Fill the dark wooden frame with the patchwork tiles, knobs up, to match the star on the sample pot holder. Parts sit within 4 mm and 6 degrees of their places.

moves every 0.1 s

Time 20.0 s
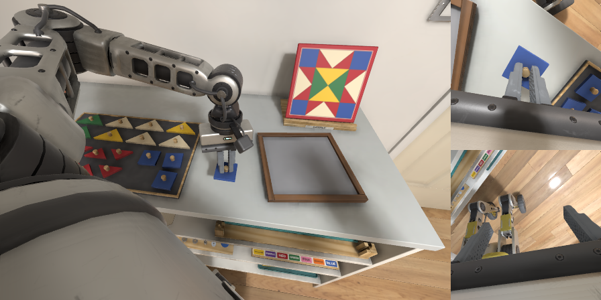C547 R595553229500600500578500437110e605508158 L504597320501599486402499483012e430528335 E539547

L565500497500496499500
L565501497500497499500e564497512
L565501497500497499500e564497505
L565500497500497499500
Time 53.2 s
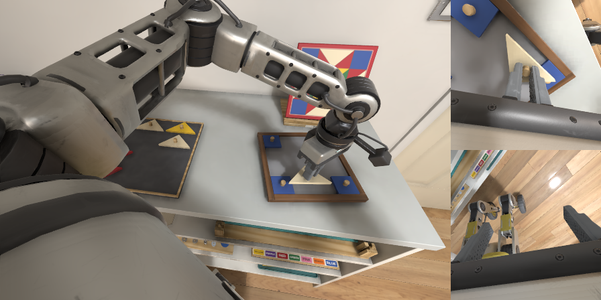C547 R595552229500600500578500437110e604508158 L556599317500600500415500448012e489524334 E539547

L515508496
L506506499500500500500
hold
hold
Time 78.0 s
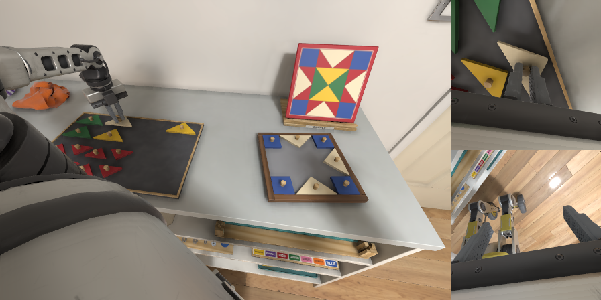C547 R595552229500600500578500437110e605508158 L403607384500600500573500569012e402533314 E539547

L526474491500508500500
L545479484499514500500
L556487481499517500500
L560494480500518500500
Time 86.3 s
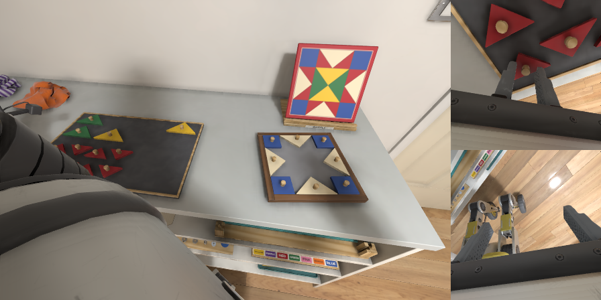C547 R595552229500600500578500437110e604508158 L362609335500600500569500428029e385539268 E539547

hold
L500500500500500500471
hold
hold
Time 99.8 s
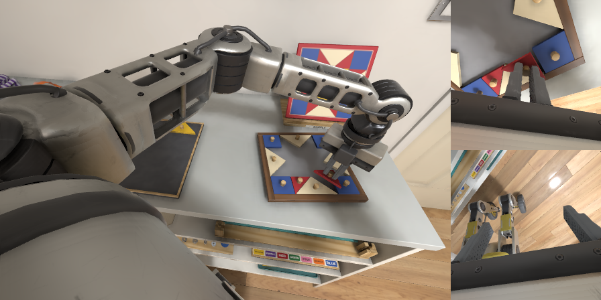C547 R595552229500600500578500437110e604508158 L569601320500600500573500431012e499533329 E539547

hold
L500506500
L500511500
L500512500
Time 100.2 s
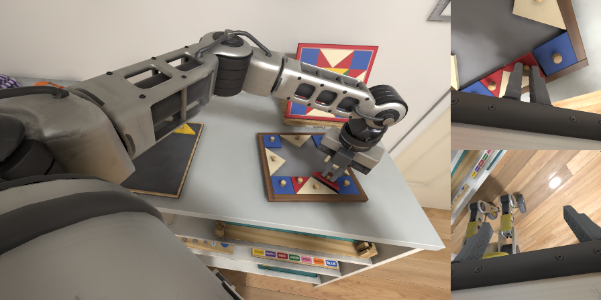C547 R595552229500600500578500437110e604508158 L569605320500600500573501431012e499534329 E539547

L501509500
L501507498
L501505497
L501504497
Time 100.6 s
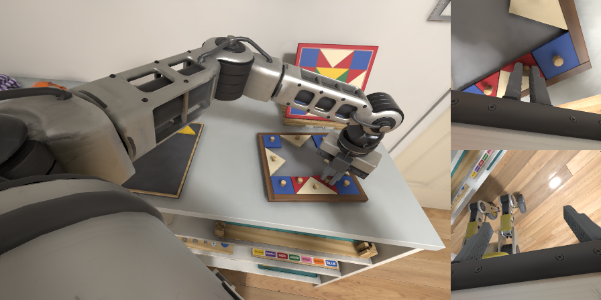C547 R595552229500600500578500437110e604508158 L569607320500600500573500431012e500536328 E539547

hold
L500501500
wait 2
L500500500500500500517
hold
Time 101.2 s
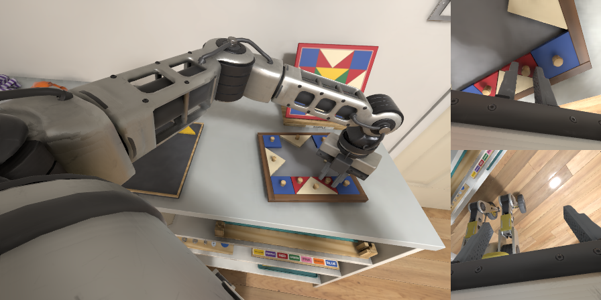C547 R595552229500600500578500437110e604508158 L569608319500600500573500431029e500537328 E539547

hold
hold
L498494501
L494483501
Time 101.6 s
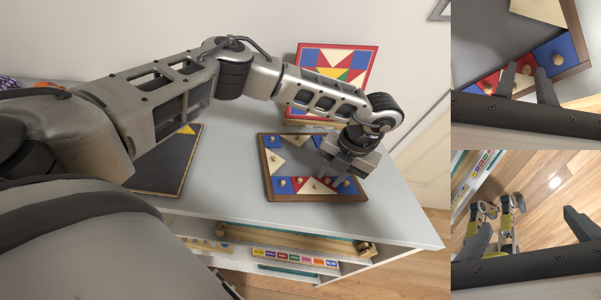C547 R595552229500600500578500437110e604508158 L569606320500600500573500431029e500536329 E539547

L480478503
L459482508500501500500
L444488511499503500500
L438494512499503500500
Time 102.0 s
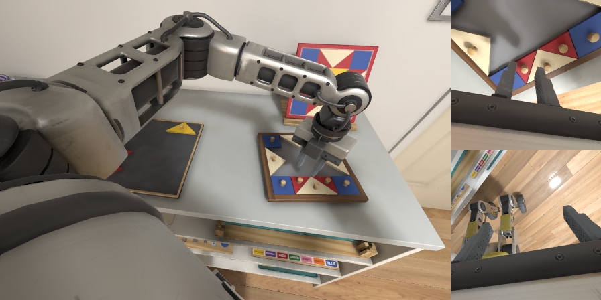C547 R595552229500600500578500437110e605508158 L550599323501600500571500429029e484530337 E539547

L437498511500503501500e439493515
Re500498500 L437500511500503501500e440493509
L437501512500503501500
L437501511499503501500
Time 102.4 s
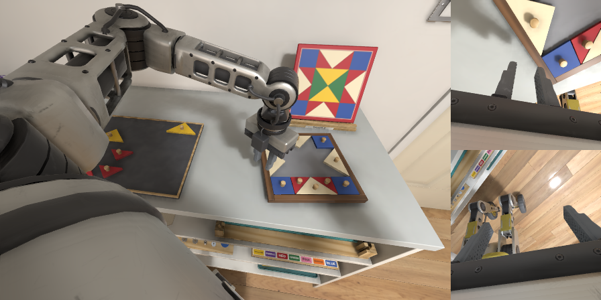C547 R595553229500600500578500437110e605508158 L522599328500600500568500426029e456529341 E539547

L437500512
L436500512500502501500
L436500511500503501500
L437501511500503501500
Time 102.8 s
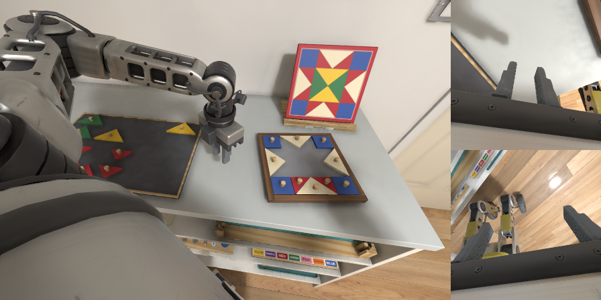C547 R595553229500600500578500437110e605508158 L494599333500600500565500424029e426530334 E539547

L437501512500503501500
L437500511500503501500
L437500511500503500500
L437500511500503500500e459509449
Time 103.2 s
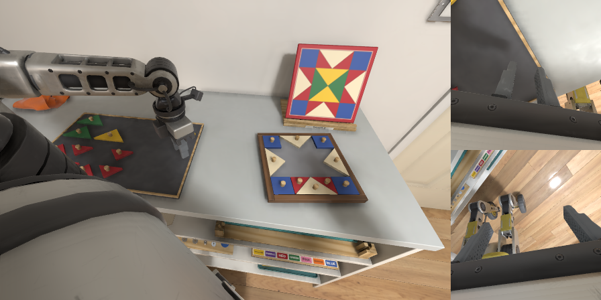C547 R595553229500600500578500437110e605508158 L469599337501600500562500421029e401532314 E539547

L437500512500502501500e468511451
L438500512500502501500
L438501512500503501500
L437502511500503501500
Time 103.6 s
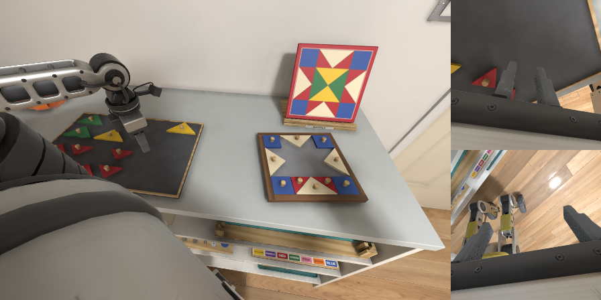C547 R595552229500600500578500437110e604508158 L438599343500600500558500419029e389535293 E539547

L442503510500503500500e491505470
L451506509
L464508507500502501500
L478509505
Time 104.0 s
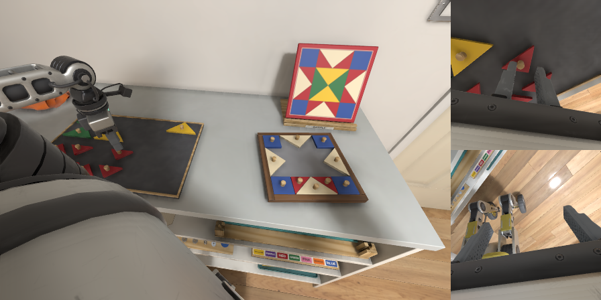C547 R595552229500600500578500437110e604508158 L418602346500600500556500417029e386536283 E539547

L489508502
L496504501
hold
hold
hold
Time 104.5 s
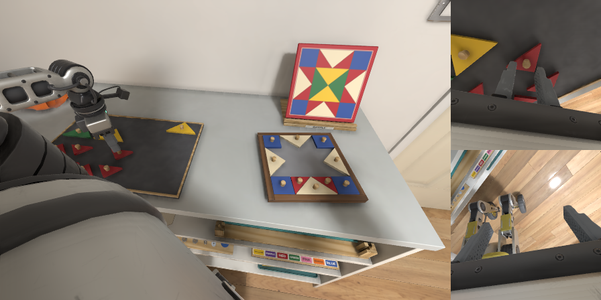C547 R595553229500600500578500437110e604508158 L416603347500600500556500417029e386536283 E539547

L500506500
L501512499
L501513500
L500511500e501505502
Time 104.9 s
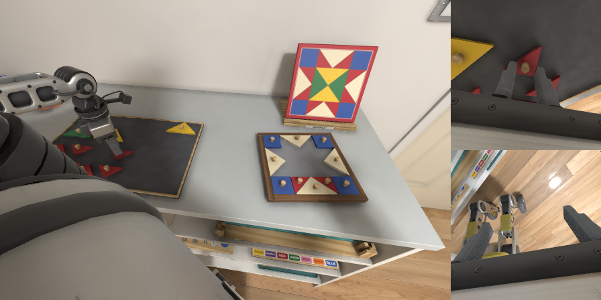C547 R595552229500600500578500437110e604508158 L417607347500600500556500417029e386535284 E539547

L499507500e500505499
L500503500
hold
hold
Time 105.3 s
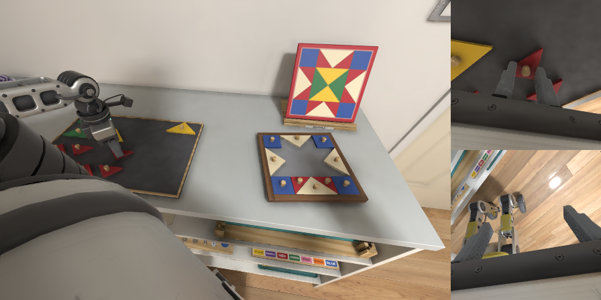C547 R595552229500600500578500437110e604508158 L417609347500600500556500417029e386537284 E539547

L500500500500500500471
hold
hold
hold
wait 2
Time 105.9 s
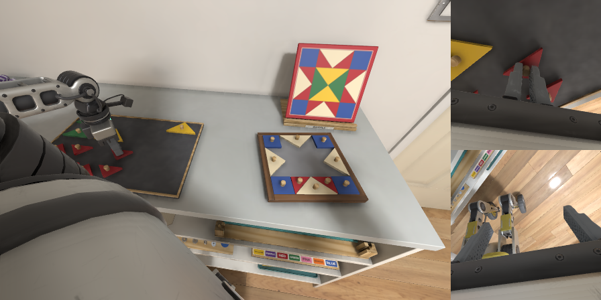C547 R595552229500600500578500437110e604508158 L417609347500600500556500417012e386537284 E539547

L502488500
L507477499500501500500
L525475497500503500500
L545479495500505500500
